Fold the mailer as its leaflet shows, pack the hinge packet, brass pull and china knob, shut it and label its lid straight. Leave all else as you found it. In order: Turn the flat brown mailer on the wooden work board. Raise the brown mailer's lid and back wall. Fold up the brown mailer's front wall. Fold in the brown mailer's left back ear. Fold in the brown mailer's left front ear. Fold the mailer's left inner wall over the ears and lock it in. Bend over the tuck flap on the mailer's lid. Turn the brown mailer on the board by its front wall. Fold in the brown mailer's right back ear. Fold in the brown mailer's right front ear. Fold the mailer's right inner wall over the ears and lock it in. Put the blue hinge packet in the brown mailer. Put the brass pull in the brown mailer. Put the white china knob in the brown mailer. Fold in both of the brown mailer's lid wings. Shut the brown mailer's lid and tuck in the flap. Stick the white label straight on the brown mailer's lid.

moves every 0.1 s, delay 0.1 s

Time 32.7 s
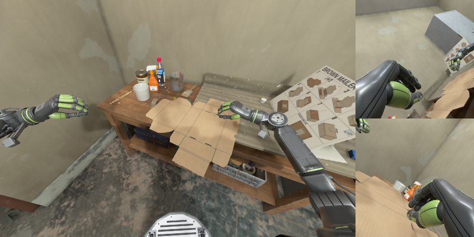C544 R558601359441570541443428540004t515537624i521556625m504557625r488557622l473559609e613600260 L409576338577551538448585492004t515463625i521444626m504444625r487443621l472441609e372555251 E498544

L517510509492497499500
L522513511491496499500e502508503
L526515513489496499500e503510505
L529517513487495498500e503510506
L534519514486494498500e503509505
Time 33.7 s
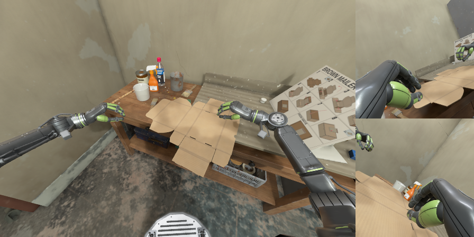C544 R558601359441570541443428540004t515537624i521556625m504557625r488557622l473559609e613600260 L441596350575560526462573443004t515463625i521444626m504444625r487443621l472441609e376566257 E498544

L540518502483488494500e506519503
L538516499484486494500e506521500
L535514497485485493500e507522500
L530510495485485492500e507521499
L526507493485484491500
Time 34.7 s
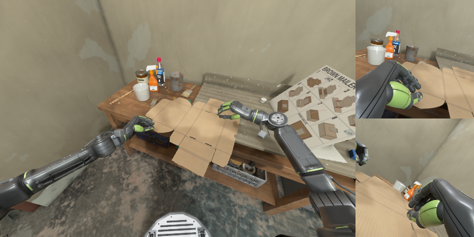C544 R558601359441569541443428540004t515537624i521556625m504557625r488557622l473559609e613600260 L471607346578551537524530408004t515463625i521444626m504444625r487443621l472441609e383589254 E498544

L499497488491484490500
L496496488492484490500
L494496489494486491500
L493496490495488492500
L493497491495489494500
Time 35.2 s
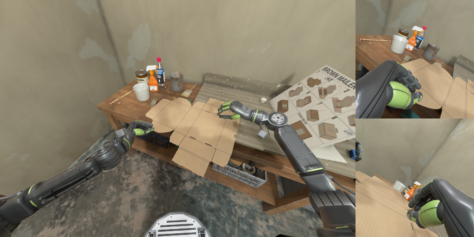C544 R558601359441569541443428540004t515537624i521556625m504557625r488557622l473559609e613600260 L469605341574543552553509416004t515463625i521444626m504444625r487443621l472441609e386597249 E498544

L494497492496491495500
L495498493498493496500
L496498495499496497500
hold
hold
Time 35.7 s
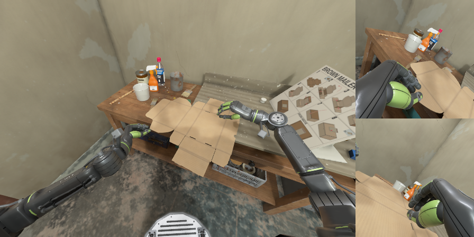C544 R558601359441569541443428540004t515537624i521556625m504557625r488557622l473559609e613600260 L466604338570540559564500424004t515463625i521444626m504444625r487443621l472441609e387599247 E498544

hold
hold
L499499499500499500500
hold
L499499498500500500500
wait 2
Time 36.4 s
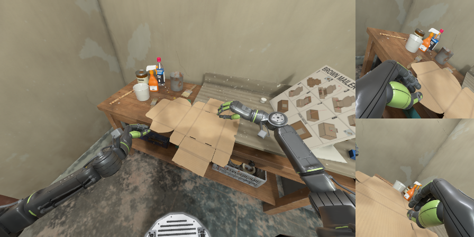C544 R558601359441569541443428540004t515537624i521556625m504557625r488557622l473559609e613600260 L466604338570541559565500424004t515463625i521444626m504444625r487443621l472441609e387599247 E498544

hold
R495518497 L500517500
R491535494 L500535501
R492533495 L501542501
R496522497 L501540502
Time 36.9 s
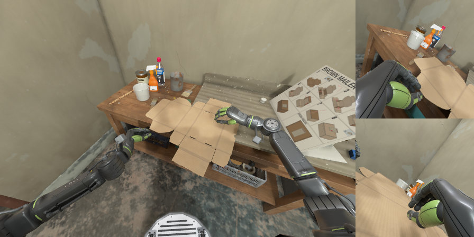C544 R555612357441569541443428540004t515537624i521556625m504557625r488557622l473559609e609605257 L466616339570541559565500424004t515463625i521444626m504444625r487443621l472441609e390604243 E498544

R498516498 L506531510
R500514499 L510519518e517512512
R500512499 L513508524e517508521
R500511499 L514502525e516506522
R499509499 L509499515e510504514
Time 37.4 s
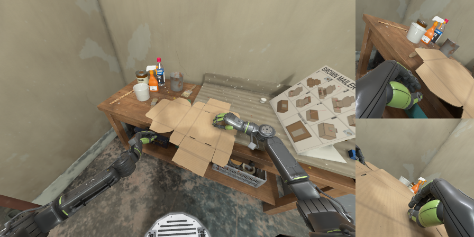C544 R555619357441569541443428540000t516544622i521556625m504557625r488557622l473559609e606608257 L472626349570540559565500424004t515463625i521444626m504444625r487443621l472441609e399611249 E498544

Rt499492502
Rt499489503
Rt499487504
Rt499485504
Rt499484505
Rt499482505 L500500501
Rt499481505
Rt499480505
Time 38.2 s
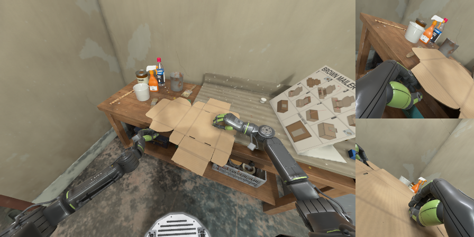C544 R555619357441569542443427539000t515544622i521557625m504557625r488557622l473559609e606608257 L472626351570541559565500424004t515463625i521444626m504444625r487443621l472441609e400611250 E498544

Rt499479505 Li501499500
Rt499477504
Rt499476504
R499509500t499475504 L501495504502502497500i500499500
R499514499t499475504 L505487510506507492500
R499516499t499473505 L507482515508510488500
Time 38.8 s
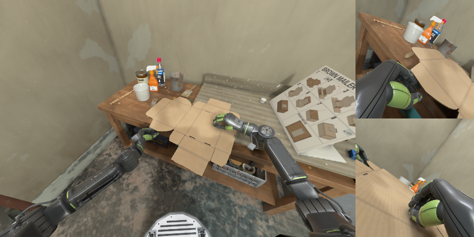C544 R555619358440568542444427539000t515544622i521556625m504557625r488557622l473559609e606609257 L473623353574534558561500421005t515463625i521444625m504444625r487443621l472441609e400611251 E498544

Rt499471505 L509481517509510487500
Rt500469506 L513481519508511488500
R498514500t501467505 L518480521505515491500
Rt501465505 L522479521503517495500
Rt501464505 L525479517501518499500
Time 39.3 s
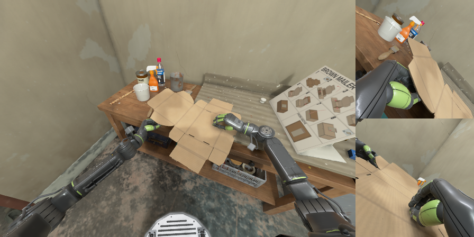C544 R555619358440568542444427539000t514544622i521557625m504557625r488557622l473559609e606609257 L482612362591512540540500408004t515463625i521444625m504444625r487443621l472441609e402608260 E498544

Rt502463505 L527479510499518503500
Rt502462505 L527478501498517507500t500501500i499500500
Rt502461505 L528479495498516509500
Rt502460505 L529480493498517510500t502502500
L529485493498516512500t503504501
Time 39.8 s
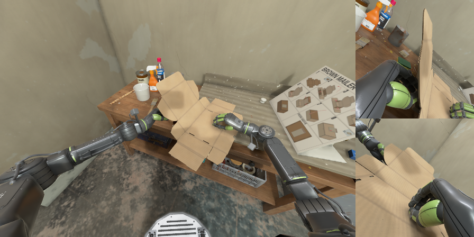C544 R555619358440568542444427539000t515543622i521556625m504557625r488557622l473559609e606609257 L497601360597524508508500400001t513459623i520443625m504444625r487443621l472441609e397581282 E498544

L531490493500514513500i501500500
Rt502460504 L533496493501514514500t504505501
L534500493501514515500t504506502
Rt502459503 L534503495501513515500
L534508497502511515500t501503501
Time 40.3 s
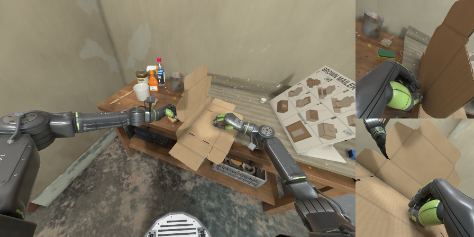C544 R555619358440568543444427539000t515543623i521556625m504557625r488557622l473559609e606609257 L512600356587548485482500402009t519468625i521443625m504444625r487443621l472441609e410552298 E498544

L536511500503509516500t498498500
L538511503504506518500t496492498
Rt503461504 L535509506505502517500t495484497
L528508508505499514500t496477496
R497517498498499499500t506462504 L519506508504498510500t500471495
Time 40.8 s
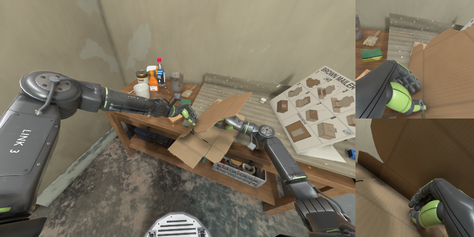C544 R556619359441568543444427539001t512541622i521556625m504557625r488557622l473559609e606609258 L527605356567571480472499404026t511485627i521443625m504444625r487443621l472441609e435533305 E498544

Rt508463505 L512504506502498506500t503466493
Rt509464505 L510505505t506461492
Rt511465505 L510506505502498501500t508457489
Rt513465504 L509506505t511454487
Rt514465504 L509505505t512452485
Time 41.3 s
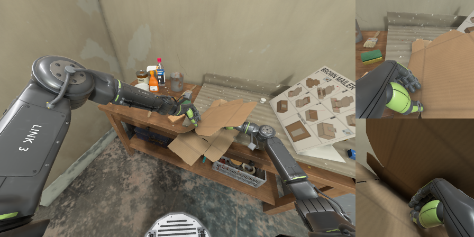C544 R556618359441568544443427538001t510540623i521556625m504557625r488557622l473559609e606609258 L530605356562576480471498404021t508480626i521443625m504444625r487443621l472441609e443529305 E498544

Rt516465504 L509505504t513454484
Rt517465504 L510505503t513461485
Rt517465504 L510505502t513468486
Rt517465504 L511504502t512475488
R495518497t516465504 L509503502t512479490
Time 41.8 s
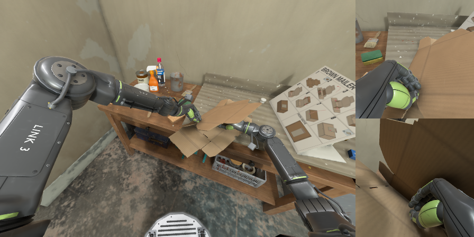C544 R556618358441568543444427538001t516541623i521556625m504557625r488557622l473559609e606609258 L531605356563576482473500404000t516446618i522441626m504444625r487443621l472441609e443529304 E498544

L504504500t503503501
Rt509464504 L499502499t498515507i499506499
L496501499499500498500t497518506i499505499m500497502
Rt506464504 L493500499499500496500t498514505m500497502
L488499497498501492500i500502500
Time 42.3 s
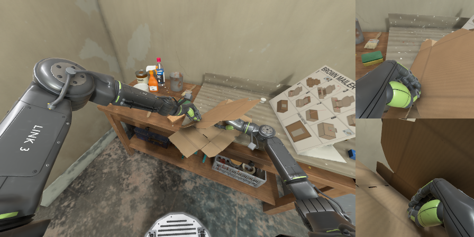C544 R556619358441568543444427539000t519542622i521556625m504557625r488557622l473559609e606609257 L529605357565574482474500404000t516457622i521443626m504444626r487443621l472441609e439531304 E498544

Rt505463504 L483498496497500490500t498508503i500501500
Rt504463504 L480497497497499489500t498507502m500500499
Rt503463504 L479496498497499490500t499506502
Rt503464505 L478497499498499491500t499504501
Rt503464505 L478497501499499493500t500500499
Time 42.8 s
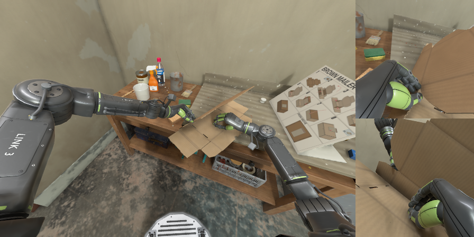C544 R556619358441568543444427539000t517542622i521556625m504557625r488557622l473559609e606609257 L520603356577560480475500403008t514466625i521443626m504443625r487443621l472441609e421542302 E498544

Rt503465505 L479499503499500496500t500497499
Rt502465505 L479499503t500501499i500496499m500496500r500496500l500496500
Rt502466505 L478500500500499500500t500502500i500496500
L477501492500498502500t500503500m500496500
Rt502466505 L478501482500497503500
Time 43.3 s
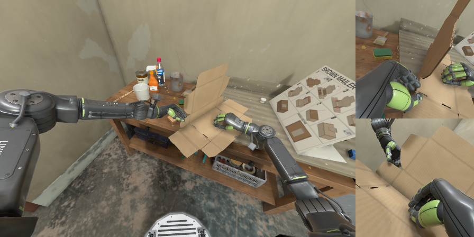C544 R556619358441568542444427539000t516542622i521556625m504557625r488557622l473559609e606609257 L508603355579558481476500403013t515466624i521439626m504438625r487440621l472437609e411543298 E498544

L480501477500496504500
Rt502466505 L480500475501496504500m500501500
Rt502466505 L480500475501496504500m500502500
L480500475500496504500
L482500471500497504500
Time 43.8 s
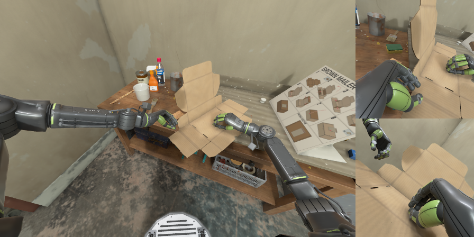C544 R556619358441568542444427539000t516542622i521556625m504557625r488557622l473559609e606609257 L497603342576564488484500401013t515467624i521439626m504439625r487439621l472437609e398540289 E498544

Rt502467505 L483499466500498503500
L490498461502499504500
Rt501467505 L501497458504501505500
L514498464507503507500
L526499478510504510500
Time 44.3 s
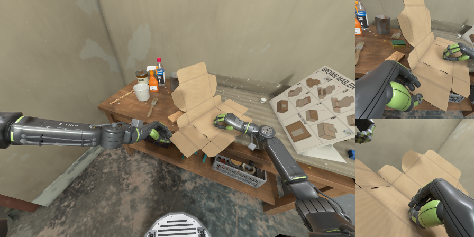C544 R556619358441568542444427539000t515542622i521556625m504557625r488557622l473559609e606609258 L494603321569572494485506401012t515467624i521439626m504439625r487439621l472437609e390540282 E498544

L533500488512505512500
Rt503467505 L536500493512505513500
L536501494512505513500e548487531
L536500494512505512500e553485528
Rt503467505 L527500495509503509500
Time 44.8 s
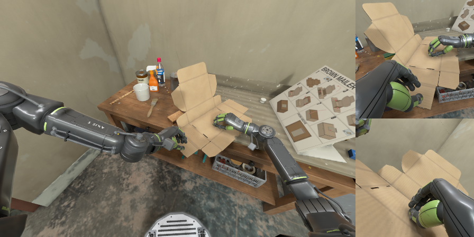C544 R555619358441568542444427539000t515543622i521556625m504557625r488557622l473559609e606609257 L512603316550586507473523407012t515467624i521439626m504439625r487439621l472437609e413534298 E498544

L512500498505501504500
hold
Rt502467505
hold
Rt502468505
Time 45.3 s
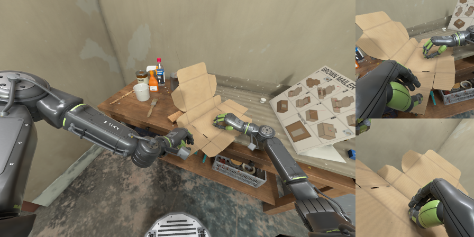C544 R556619358441568542444427539000t515543622i521556625m504557625r488557622l473559609e606609257 L515604315547587510471526408012t515467624i521439626m504439625r487439621l472437609e418534300 E498544

L500501502
hold
L499501502
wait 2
Rt502468506
L501500504500501500500
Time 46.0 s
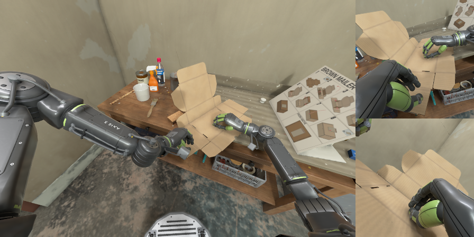C544 R555619358441568542444427539000t515543621i521556625m504557625r488557622l473559609e606609257 L515604316547587510471526408012t515467624i521439626m504439625r487439621l472437609e418534300 E498544

L510502520504504499500
L520503537508506498500e511511507
L525504545510507497500e514514508
Rt502467505 L525504546511508497500e515518508
Rt502466505 L525504545510508497500e515522508
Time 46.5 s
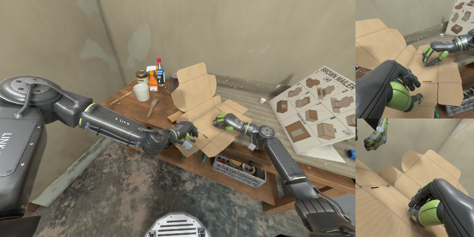C544 R555619358440568542444427539000t515544622i521556625m504557625r488557622l473559609e606609257 L524605331551585515463538415012t515467624i521439626m504439625r487439621l472437609e423540303 E498544

Rt502465505 L525503546511508497500e515525507
Rt502464504e497506499 L524504546511508497500e517531506
Rt502463504e496504499 L525504545510508497500e518536505
Rt501462504 L524505542509507497500e520537503
L523509538507505497500e524537501
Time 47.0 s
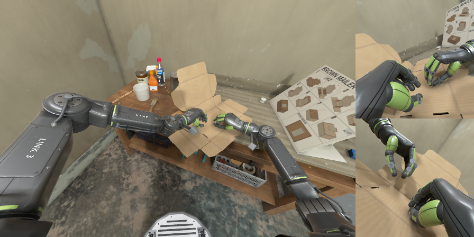C544 R555619358440568542444427539000t515543622i521556625m504557625r488557622l473559609e606609257 L539607356558579522453554430012t515467624i521439626m504439625r487439621l472437609e434556306 E498544

L522511531504502498500e528533500
R496514498t501455503i500508500m500508500r500508500l500507500 L520513524
R496506498t501448501i500513500m500513500l499512500 L517514517501500500500
R496497498t502449501r500509500 L512515513
R499490495499500499500r500507500l500507500 L506515507
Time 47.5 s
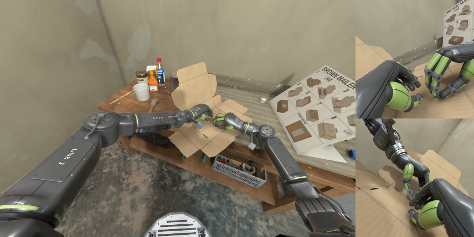C544 R555617358440568542444427539016t515535623i521565625m504566625r488564622l472567610e607608257 L550613369560576524452558435012t515467624i521439626m504439625r487439621l472437609e448571304 E498544

R503488490500502499500t501460498 L502513500
R510492479503506500500t500469497 L500509498
R516496468506510500500t500479498 Lt499507502
R519498463508512500500t500488499e510503444 Lt498510503
R518498464508513501500t502494499 Lt497512504
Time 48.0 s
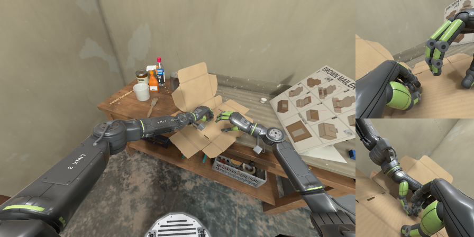C544 R560611348446565553448425540050t515504625i521569625m504570625r488570622l472572610e613607240 L551617370560576524452559435004t517459622i521439626m504439625r487439621l472437609e449575303 E498544

R517498464508513501500t505499500 Lt496514504
R517497465508512501500t504504500 Lt496515504
R516499465507511501500t502509500 Lt496517504
R514503465506509501500t498516500 Lt496518504
R509512466503505500500t496516500e472507459 Lt496519504
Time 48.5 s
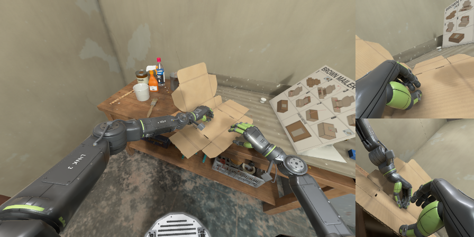C544 R570610330460556572459418540046t519509625i521569625m504570625r488570622l472572610e602613212 L550617371560576525452559435006t516460623i521439626m504439625r487439621l472437609e449575304 E498544

R505518470501502500500t497513500e476504468 Lt496520503
R502512482 Lt496522503
L499506498t495523503
Lt495524504
Rt499501500 Lt495524504
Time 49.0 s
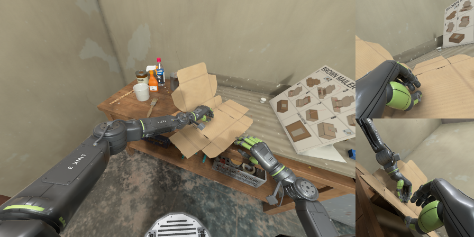C544 R573616320462554575460417540031t516524625i521569625m504570625r488570622l472572610e596614203 L551616371560576525453559435007t516461623i521439626m504439625r487439621l472437609e449575304 E498544

Lt495525504
R499500500 Lt495526503
R497504503 L498508498t495527503
R493511508 L498510498t495528503
R490514512t500506499i500495500m500495500r500495500l500495500 L498511498t495529503
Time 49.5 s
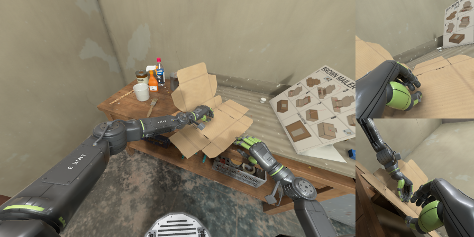C544 R571618321462554575460417540030t515524625i521569625m504570625r488570622l472572610e594615204 L551616371561576525453559435008t516462623i521439626m504439625r487439621l472437609e449575304 E498544

R488512514 Lt495530503
R488507515500501500500t500505500i500495500r500495500l500495500 Lt494531503
R487502515t500503500i500499500m501500500 Lt494532503
R487500515t501511497i500495498m500498499 Lt493533503
R487499516t500503499i500497500m500499500 Lt493534503
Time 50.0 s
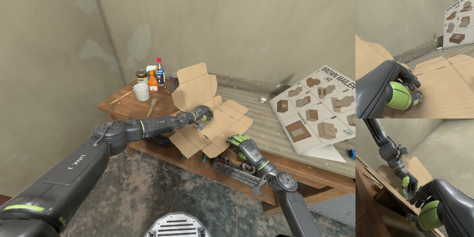C544 R565622329462554575461417540016t515532624i521563625m504565625r488564622l472566610e593619211 L551616371561575525453560435008t516462623i521439626m504439625r487439621l472437609e449576303 E498544

R490499513499497499500t501510497i500494498m500496499r500495500l500495500
R496499507497491499500t502518493i500490497m500494498e519493517 Lt493535502
R500498503496490500500t504528487i499485494m500492497 L499511497
R500495502t503523489 Lt493534502
R498494502t502520491i499484494m500496499r500498500l500498500
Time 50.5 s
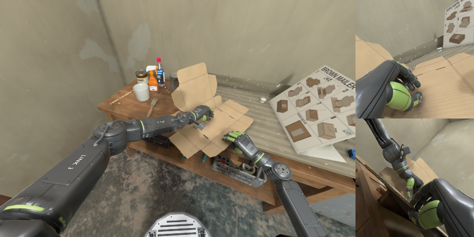C544 R562621333455557568456419539001t517542621i520558624m504558623r488559622l472561610e599617218 L551616371561575525453560435009t516463623i521439626m504439625r487439621l472437609e449575303 E498544

R498492502i500484494m500496499
R498490502t502522490i500483494m500496499r500497500l500497500
R498490503t502523489m500496499r500497500l501497500 Lt494534503
R498492502t501524488i498484493l501497500
Rt501525488i498483493m501496499r500498500l500497500 Lt494535503
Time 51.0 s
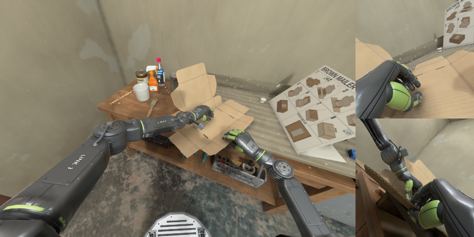C544 R562618333455557568456419539000t517541622i521556624m504555623r488555622l473557610e601616219 L551616371561575525453560435008t515462623i521439626m504439625r487439621l472437609e449575304 E498544

Rr500498500
hold
Rt502526487i498483492
hold
R497494504496498497500 Lt495535502
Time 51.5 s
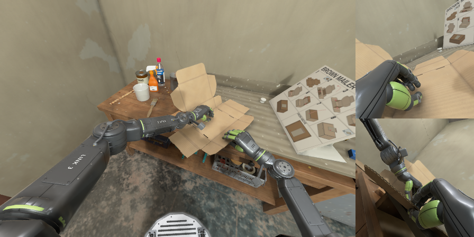C544 R562618333455557568456419539000t517542622i521556625m505554623r488553622l472555610e601616219 L551616371561575525453560435008t515463623i521439626m504439625r487439621l472437609e449575304 E498544

R496490507489495493500t501525487
R496488509486494491500 Lt495534502
R495488510485494491500
R494488511485495491500 Lt496534503
R495489511484496490500t501525488i499482492 Lt497534503
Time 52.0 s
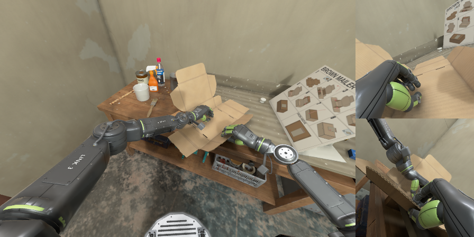C544 R560614335459578547441438551000t517542621i520556625m505554623r488553622l472555610e623594234 L550616371560576526453560435009t514463622i521439626m504439625r487439621l472437609e448575304 E498544

R495490510484497490500 Lt497535503
R495491511485498490500t501523489 Lt497535503
R496491512485499490500t501523488i503482491m500496498 Lt497535503
R496492512485499489500
R495493512485499489500 Lt497535503
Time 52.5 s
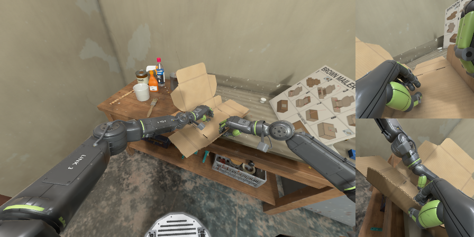C544 R558612339474595519428468562000t519542622i524556625m505554623r488553622l472555610e626584252 L550616371560575526453560435009t515464623i521439626m504439625r487439621l472437609e449575303 E498544

R493494512484500490500t498524488i496483492m500497499 Lt497536503
R492495512484500490500
R491496512485500490500 Lt498536502
R491498512485500490500
R491500513484500490500 Lt498535502
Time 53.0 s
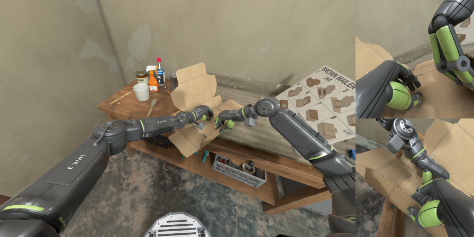C544 R555611343493599490425501566000t520543622i526556625m504553623r488553622l472555610e616584273 L550616371560575526453560435010t515464623i521439626m504439625r487439621l472437609e449575303 E498544

R491502513484500490500
R491503513485500490500t495523488i494482491
R496501507493500495500
R503498497505500502500
R508495491512500507500
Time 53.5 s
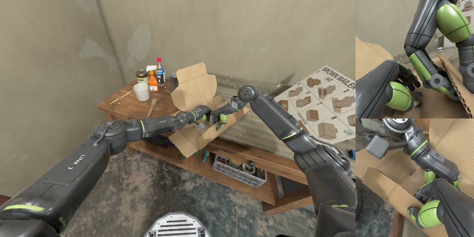C544 R553612345504597475426520564000t519544621i523556625m504554623r488553622l472555610e610583282 L551616371561575525453560435009t516464623i521439626m504439625r487439621l472437609e449575303 E498544

R510494489513500508500t497519491
R508496492509500506500t498509496i498492496m500498499
R503497497t501500500i500501500m500501500 Lt496535502
Rt500498500i501503500m500503500r500503500l500503500
Ri501502500m500502500
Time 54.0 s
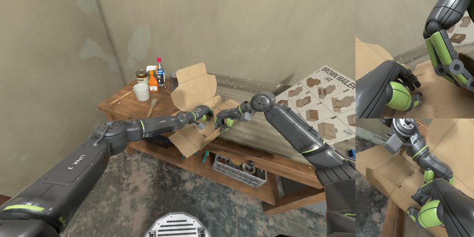C544 R555611342496599488425505566001t520541622i523558625m504555623r488554622l472556610e616584274 L551616371560575525453560435010t516464623i521439626m504439625r487439621l472437609e449575303 E498544

Rm500501500
Rt499502499 Lt496535503
R507500506501501499500
R516501514502503497500t498503498
R522502519502504496500t498504498
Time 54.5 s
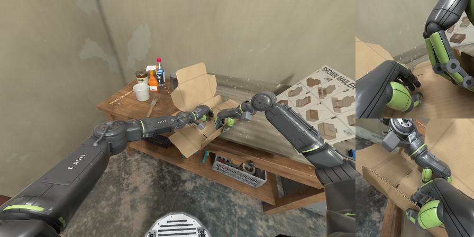C544 R559611345497599489427506568004t521539622i524559625m504557623r488556622l472558610e616583274 L551616371560575526453560435010t516464623i521439626m504439625r487439621l472437609e449575303 E498544

R523503520501504496500t497504498
R523503520501505496500 Lt496536503
R523502520502505495500t496504498
R522504519502504495500t496505498
R520506518502504496500 Lt496536502
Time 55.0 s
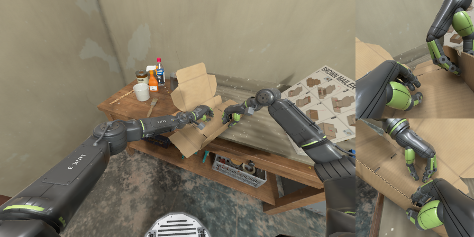C544 R571613355504599490433510573003t520540621i524559625m504557623r488556622l472558610e615581276 L551616371561575526453560435009t516464624i521439626m504439625r487439621l472437609e449575303 E498544

R514509513501503497500t496505499
R507513507500501498500
R501512503t496505499 Lt496535501
R499507502499500499500
Rt498505498 Lt497534502
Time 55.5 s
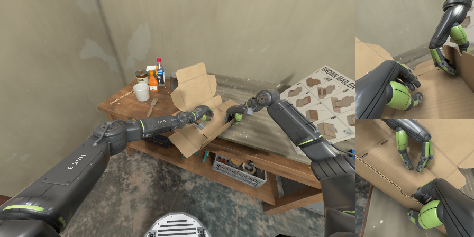C544 R576618358507599490435512575003t517540622i524559625m504557623r488556622l472558610e614582278 L550616371560575526453560435009t515464623i521439626m504439625r487439621l472437609e449575303 E498544

Rt497500500i498499500m500502502r500497500l501496500
Rt497494502i497496500m500499502r500495500l501495500
Rt498493502
Ri499496500m500496500
Ri500496500m500495500
